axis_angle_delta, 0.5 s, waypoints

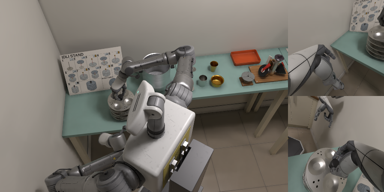R 516 -320 176, -1 -1 -100, 24 97 -1, 26, tips 15 29 134, 26 72 135, 7 72 135, -11 44 63. L 397 -43 145, 6 -25 -97, -97 -22 0, 61, tips 10 1 134, 16 -103 136, 7 -47 80, -11 -44 71. Base. Camera -208 413 1564, 35 -47 -81, -84 -54 -5

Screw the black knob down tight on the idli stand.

right position: 0.1 0.0 -0.1; rotation: 0.00 -0.01 -1.00 58.2; gripper: 1.2; thumb: 0.1 1.7 -0.4; index: -0.1 -0.8 -0.2; middle: 0.0 -0.9 -0.3; ring: -0.1 0.2 -0.3
left position: 0.0 0.0 0.0; thumb: 0.0 0.0 0.0; index: 0.0 0.0 0.0; middle: 0.0 0.0 0.0; ring: 0.0 0.0 0.0
base: 0.0 0.0 0.0
